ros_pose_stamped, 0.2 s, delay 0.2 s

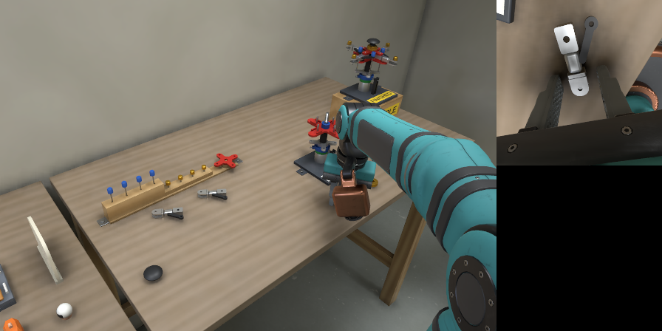R 391 -283 864, 0 0 -100, -87 -50 0, 39. Camera 0 378 1499, 60 -54 -59, -66 -76 2
pose: {position: {x: 0.3908, y: -0.2830, z: 0.8641}, orientation: {x: -0.866, y: 0.500, z: -0.001, w: 0.001}}
gripper: {position: 0.0388}

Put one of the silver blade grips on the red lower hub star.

pose: {position: {x: 0.3917, y: -0.2838, z: 0.8705}, orientation: {x: -0.866, y: 0.500, z: -0.001, w: 0.001}}
gripper: {position: 0.0000}
